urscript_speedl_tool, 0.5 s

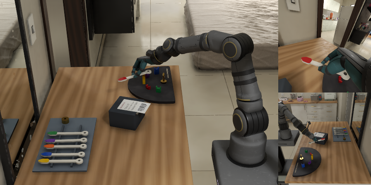R -46 893 1674, -54 80 -26, -43 1 90, 1, tips 13 30 104, 14 50 105, 6 37 53. Base. Camera 1852, -2 50 86, 100 3 0

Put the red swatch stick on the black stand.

speedl(in_tool([-0.160, 0.045, -0.060, 0.13, 0.03, -0.17]), a=5)
rq_move(255)
set_thumb([0.000, 0.000, 0.000])
set_index([0.000, 0.000, 0.000])
set_middle([0.000, 0.000, 0.000])
set_base([0.000, 0.000, 0.000])
